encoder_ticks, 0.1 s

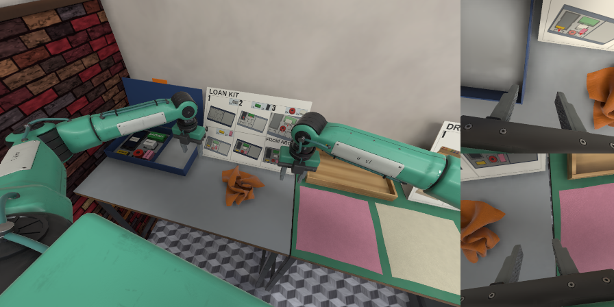R joints 81 18 -91 94 -100 87 -115, 563 3 133, 1 0 -100, 20 -98 0, 46. L joints 58 62 -66 102 75 -89 42, 559 385 105, -1 0 -100, 9 -100 0, 57. Torso joints 668. Base. Head 24 46. Camera 129 34 659, 63 28 -73, 40 -92 0
2968,2249,1014,3117,914,3037,741,46,2712,2748,1303,3209,2900,1030,2530,57,668,0,0,2048,2317,2576

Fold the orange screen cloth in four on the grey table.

2960,2201,1009,3061,906,3026,733,46,2721,2720,1297,3212,2895,1021,2457,57,668,0,0,2048,2317,2576
